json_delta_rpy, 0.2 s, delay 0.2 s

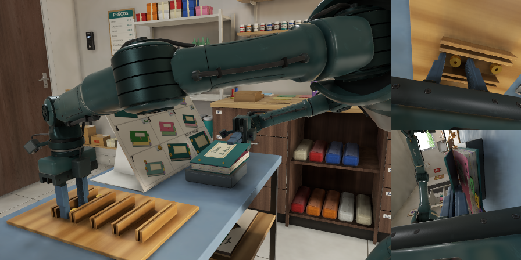R 462 11 70, -30 95 -11, 4 -10 -99, 2. L 508 487 23, 0 1 -100, 30 -95 -1, 38. Base. Camera -121 743 322, 69 -69 -22, -71 -70 -3

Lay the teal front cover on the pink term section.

{"right": {"position": {"x": 0.7, "y": -0.1, "z": 0.7}, "grip": 0.13}, "left": {"grip": 0.11}}
